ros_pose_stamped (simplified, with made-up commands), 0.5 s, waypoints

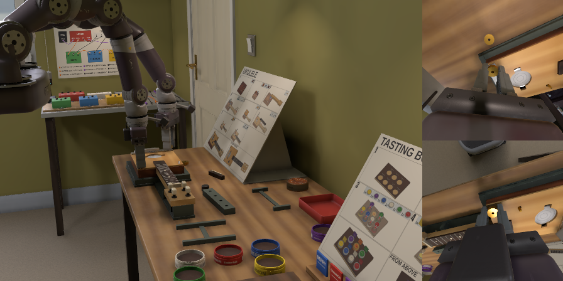R 410 -13 72, 2 0 -100, 9 100 1, 22. L 535 161 77, 0 -1 -100, -57 -82 0, 22. Base. Camera 210 -1676 549, 25 94 -24, 97 -26 -3
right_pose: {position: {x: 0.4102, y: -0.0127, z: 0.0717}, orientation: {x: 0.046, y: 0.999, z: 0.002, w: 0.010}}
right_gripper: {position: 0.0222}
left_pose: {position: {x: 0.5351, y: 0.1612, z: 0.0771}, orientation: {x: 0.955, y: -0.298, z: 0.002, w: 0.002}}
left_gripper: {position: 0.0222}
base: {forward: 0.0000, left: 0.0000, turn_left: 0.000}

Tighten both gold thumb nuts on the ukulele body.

right_pose: {position: {x: 0.4102, y: -0.0124, z: 0.0718}, orientation: {x: 0.490, y: 0.871, z: 0.008, w: 0.010}}
right_gripper: {position: 0.0003}
left_pose: {position: {x: 0.5351, y: 0.1613, z: 0.0770}, orientation: {x: 0.717, y: -0.697, z: 0.003, w: 0.000}}
left_gripper: {position: 0.0002}
